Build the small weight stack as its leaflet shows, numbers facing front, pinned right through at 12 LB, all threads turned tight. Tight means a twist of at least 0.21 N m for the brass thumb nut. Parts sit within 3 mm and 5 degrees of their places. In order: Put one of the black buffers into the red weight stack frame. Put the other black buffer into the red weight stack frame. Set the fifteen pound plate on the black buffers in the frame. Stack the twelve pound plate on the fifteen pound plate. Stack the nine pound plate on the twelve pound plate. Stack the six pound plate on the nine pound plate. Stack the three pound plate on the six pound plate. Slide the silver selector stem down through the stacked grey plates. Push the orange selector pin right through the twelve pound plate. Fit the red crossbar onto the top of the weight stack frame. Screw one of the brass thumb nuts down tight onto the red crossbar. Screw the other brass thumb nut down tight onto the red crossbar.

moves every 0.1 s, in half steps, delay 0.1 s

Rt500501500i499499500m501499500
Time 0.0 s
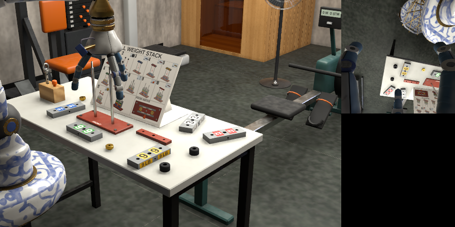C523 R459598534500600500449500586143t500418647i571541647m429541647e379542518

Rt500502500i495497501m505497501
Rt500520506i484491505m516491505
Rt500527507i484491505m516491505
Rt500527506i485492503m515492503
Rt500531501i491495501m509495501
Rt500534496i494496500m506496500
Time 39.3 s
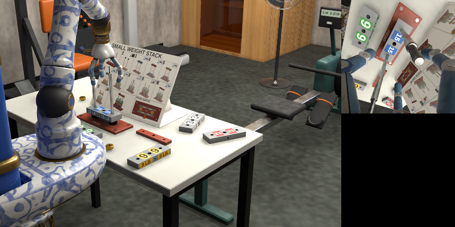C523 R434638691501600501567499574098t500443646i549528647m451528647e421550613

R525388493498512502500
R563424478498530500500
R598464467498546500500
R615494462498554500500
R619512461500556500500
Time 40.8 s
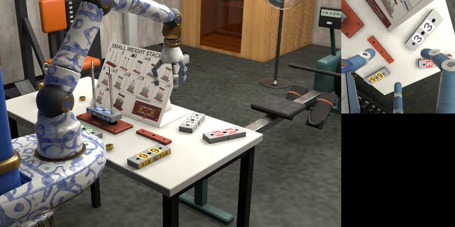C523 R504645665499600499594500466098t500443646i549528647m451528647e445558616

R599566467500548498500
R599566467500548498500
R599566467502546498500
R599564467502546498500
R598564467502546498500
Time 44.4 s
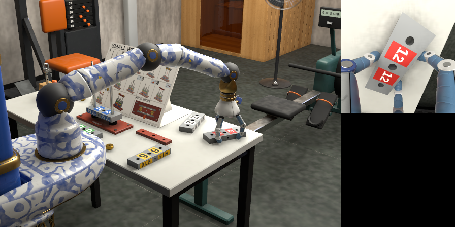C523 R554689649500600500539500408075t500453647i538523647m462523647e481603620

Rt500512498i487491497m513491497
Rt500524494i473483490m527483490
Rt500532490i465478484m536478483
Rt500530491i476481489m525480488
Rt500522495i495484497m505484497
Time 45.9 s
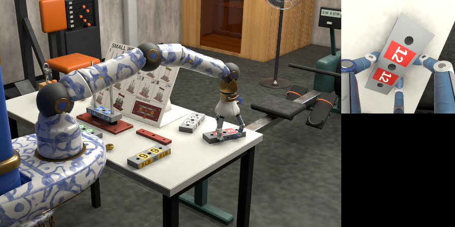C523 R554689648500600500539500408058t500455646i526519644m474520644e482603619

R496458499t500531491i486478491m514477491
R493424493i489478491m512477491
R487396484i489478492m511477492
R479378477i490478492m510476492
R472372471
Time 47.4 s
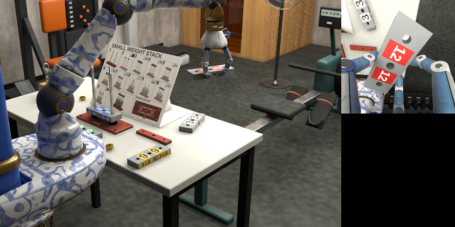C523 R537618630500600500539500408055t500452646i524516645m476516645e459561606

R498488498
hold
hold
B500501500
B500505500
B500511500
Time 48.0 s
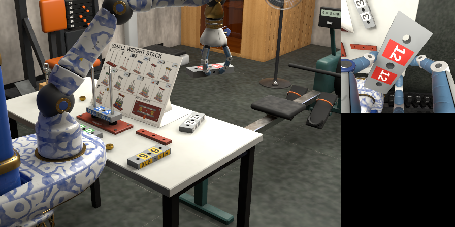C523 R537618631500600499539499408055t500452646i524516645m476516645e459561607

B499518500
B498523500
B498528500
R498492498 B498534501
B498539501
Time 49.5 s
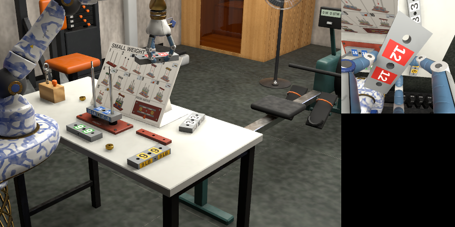C523 R485618675500600500540500408055t500451646i524516645m476516645e405561651

B497553500
R498492500 B497551501
B497547501
B497543500
B498539500
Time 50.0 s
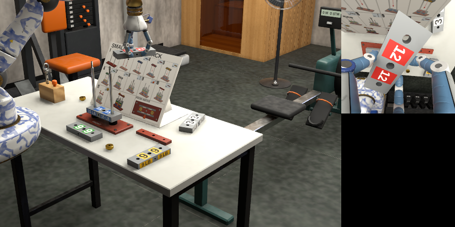C523 R465618691500600500540500408055t500451646i524516645m476516645e388561665

B498535500
Rm505477493 B498530500
B499524500
B499518501
B499512500
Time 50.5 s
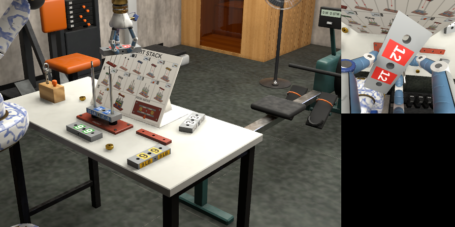C523 R451618703500600500540500408055t500451646i524516645m476516645e373561678

B500506500
R499490496
hold
hold
hold
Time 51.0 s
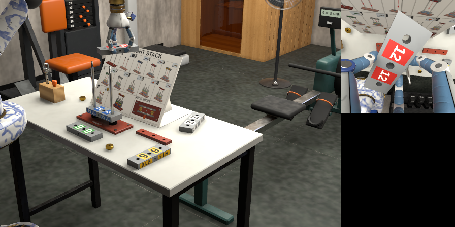C523 R449618704500600500540500408055t500451646i524516645m476516645e372561679

hold
R492490491502478500500
R482490481502456500500
R474492470502436502500
R469492465502420502500
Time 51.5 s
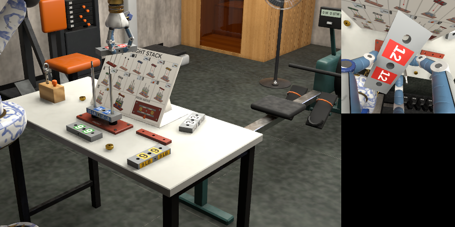C523 R447618701500600500559500419055t500451646i524516645m476516645e368558676

R464492460502414500500
R459492457502412500500
R458494453500412502500
R458496451500412502500
R453496448500412502500
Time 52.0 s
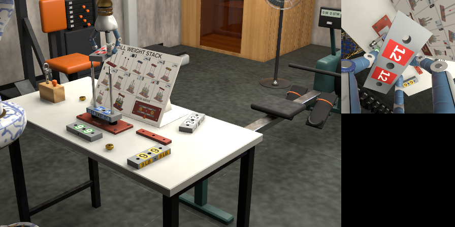C523 R437619690501600500599499488055t500452646i524516645m476516645e357548665

R451496446500412502500t500534489i497478493m504477493
R451496446500414502500
R453496448500420502500
R461496457498436502500
R472494469498454502500
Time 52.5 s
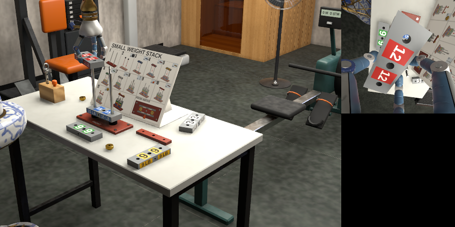C523 R424620676501600501579498562056t500451646i524515645m476516645e345543655

R487492486498474502500
hold
hold
hold
hold
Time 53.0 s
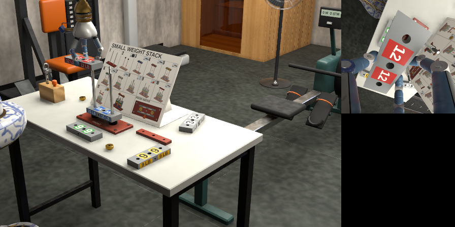C523 R422621674501600501567499574056t500451646i524515645m476516645e343542654

hold
R498492498
hold
R498490498
hold
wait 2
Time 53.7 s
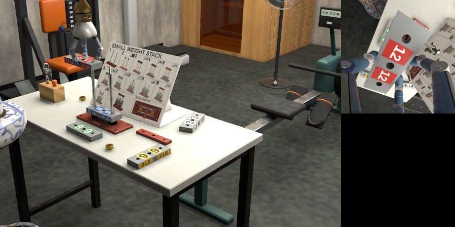C523 R422620673501600501568499574056t500451646i524515645m476516645e343542654

R516494521
R535494544498502500500
R549496562
R549498564500502498500
R541502553500502498500
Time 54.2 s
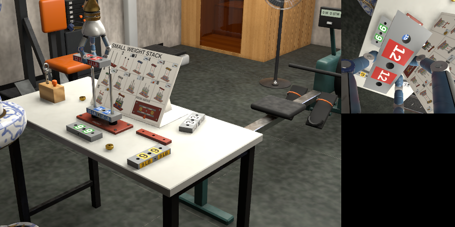C523 R431621685501600500569499573056t500451646i524515645m476516645e353546660

R530510539
R516520519
R503528506
R498530498
R498532498
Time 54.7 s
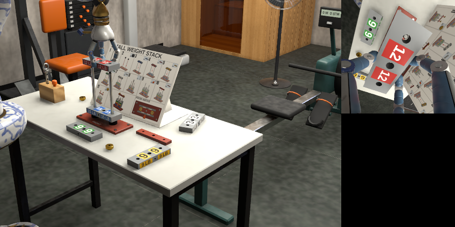C523 R436628691501600500569499573056t500451646i524515645m476516645e359549664

R498540498
R500554498
R500576498
R500592498
R500602498
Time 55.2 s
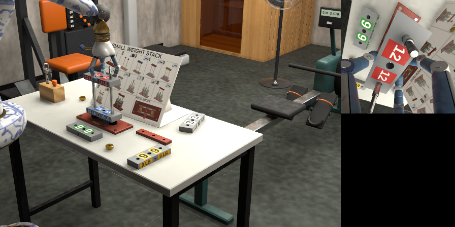C523 R436649691501600501569499573056t500451646i525515645m476516645e364552667

R500602500
R500588498
R500570498t500535491i478486487m522486487
R500544500
R500524502
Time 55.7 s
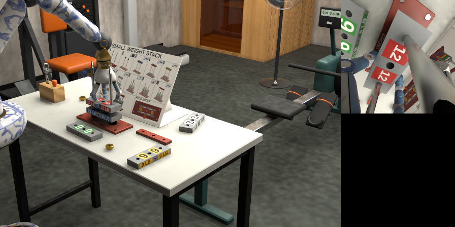C523 R435673690501600500569499572049t500452646i518517642m483517642e374559671

R502506502i488484492m511483492
Ri492483493m507482494
R502492502
Ri493482494m506481494
R502498502498500500500t500526494i492489495m507489495
Rt500509499i498495499m502495499
R502498502498498500500t500499500i500501500m499500500
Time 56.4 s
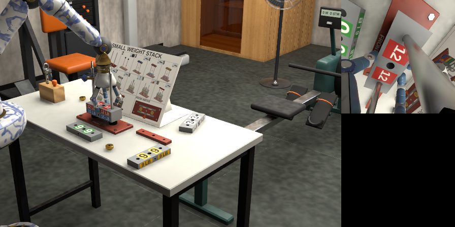C523 R435675690502600500569499572046t500452646i516516642m486517641e374560671

Rt500499500i501501500m499501500
R500498500500500500500t500499500i502501500m498501500
R500498500i503501500m497501500
Rt500496500i508503502m491503502
Rt500490500i521508504m478508504
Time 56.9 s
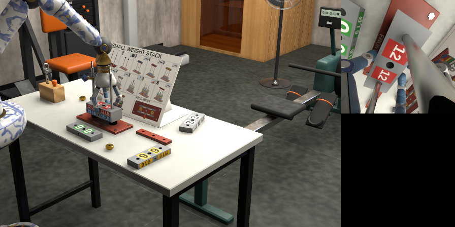C523 R436675691502600500569499572053t500448646i518518642m484518642e374560672

Rt500483499i527510504m472510504
Rt500490500i523508503m476508503
Rt500498500i515505501m485504501
Rt500505500i507502500
R500494500t500506501
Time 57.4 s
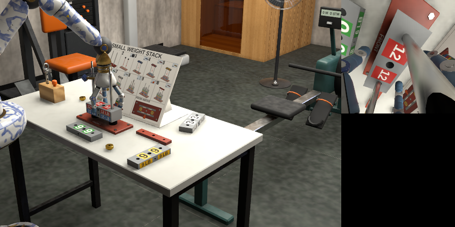C523 R436675691502600500569499572101t500435646i547528647m453528646e374560672

R500470500t500505500i502500500m498500500
R500438500t500505500
R500408500t500504500
R500388500498500502500
R500376500
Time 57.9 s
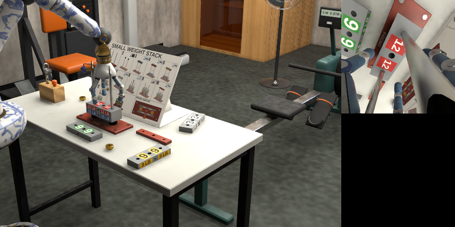C523 R436659691502600500569499572098t500442646i549528647m451528646e367554668

R500374500
R500374500500500502500
R503382493501498504500
R509416464499486504500
R517460430498470502500
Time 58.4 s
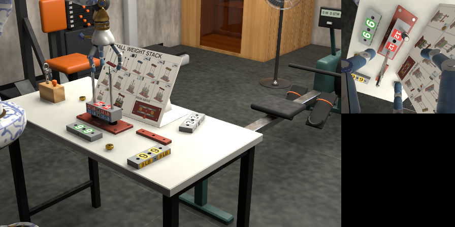C523 R436626690501600500567499574098t500443647i549528647m451528646e360549663

R525510406500460502500
R527544397500454502500
R527560395500454500500
R529562395500454500500
R533564396500452500500
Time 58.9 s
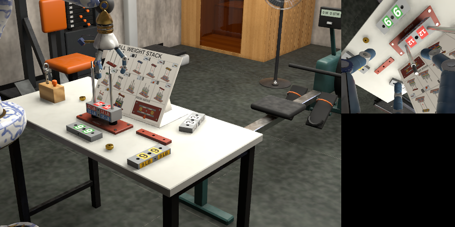C523 R442634663500600501534500594098t500443647i549528647m451528646e365551655

R538566399500450498500
R545566404500450498500
R552566409500448498500
R559570413498448498500
R563570417498448498500
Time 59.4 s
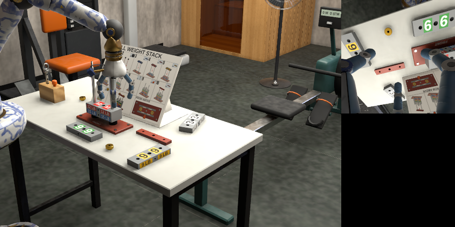C523 R452650639499600501492499600098t500443647i549528647m451528646e377558647

R569570424500446498500
R575570426500446498500
R577570432500448498500
R573566437500452498500
R560552450499460496500
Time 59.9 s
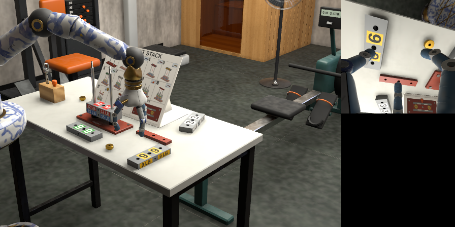C523 R473671616498600500441499581098t500443647i549528647m451528646e399587631

R542538465499472496500
R521520484499486496500
R509506496500496498500
hold
hold
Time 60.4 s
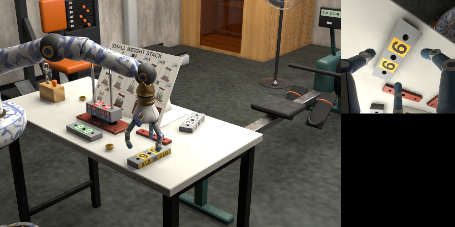C523 R480678610500600500428500570098t500443647i549528647m451528646e403597627

hold
hold
hold
R502500502
hold
R500500500
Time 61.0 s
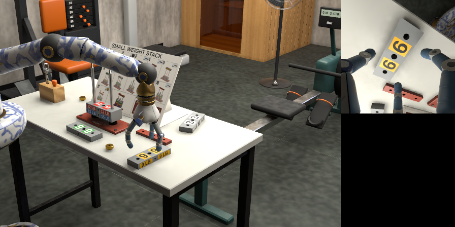C523 R481678610500600500428500570098t500443647i549528647m451528646e403597627

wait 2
R500518502500498500500
R501536504
R501540504
R500534502
R500528500
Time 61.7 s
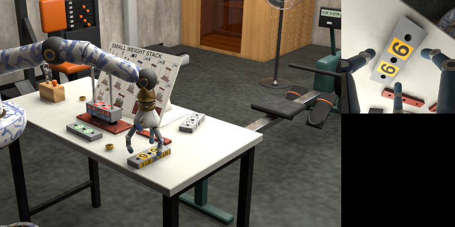C523 R481684610500600500428500569098t500443647i549528647m451528646e404601627

R500526500
R500516500
hold
hold
Rt500502500i498499500m503499500
Rt500507500i493496500m508496500
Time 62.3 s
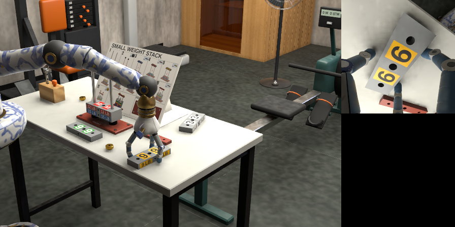C523 R481689610500600500428500569098t500443647i549528647m451528646e404603627

Rt500511500i490494500m511494500
Rt500510500i490494500m511494500
Rt500509500i496498500m504497500
Rt500504500i496498500m499500500
Rt500499500i496497500
R500500500
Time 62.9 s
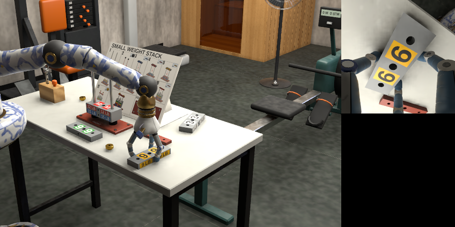C523 R481689610500600500428500569077t500453647i538523647m460524647e404603627

Rt500507499i494495499m508495499
Rt500520496i479487494m523486494
Rt500530491i467480486m535479486
Rt500532490i467478485m531479486
Rt500526493i484481492m514482493
Rt500518496i503485500m496486500
